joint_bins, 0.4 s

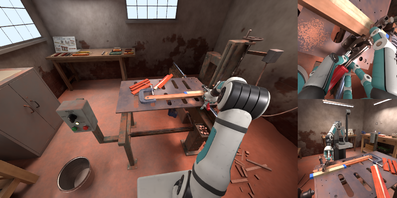R joints 38 30 89 14 31 70, 638 -413 49, 48 -21 -85, -47 -88 -4, 8, tips 0 -8 144, 89 -29 145, 0 10 145, -9 14 145, -89 -29 145. Torso joints 474. Base. Head -7 40. Camera 24 175 630, 76 -9 -64, -12 -99 0

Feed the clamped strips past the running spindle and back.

117 154 86 113 142 152 11 128 128 128 128 128 128 128 128 128 128 128 128 128 128 128 128 128 128 128 128 128
